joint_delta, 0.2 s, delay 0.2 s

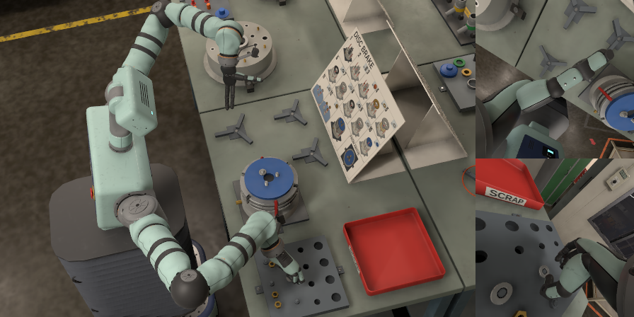R joints 111 100 -108 127 -149 100 -97, 454 -417 929, 0 0 -100, 50 -87 0, 19, tips 13 17 90, 14 61 92, 5 37 62. L joints 113 78 -74 108 -71 100 -69, 419 111 1112, -21 -89 -41, 9 -44 89, 71, tips 101 -4 42, 19 -89 104, 4 -85 108. Torso joints 181. Base. Camera 246 -1158 2545, 8 59 -80, 97 -23 -7

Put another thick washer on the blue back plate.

R486493497501493489519496t500502500i500497499m500500498 L500500500500500500500501t500500500i500499500m500499499 B500500500
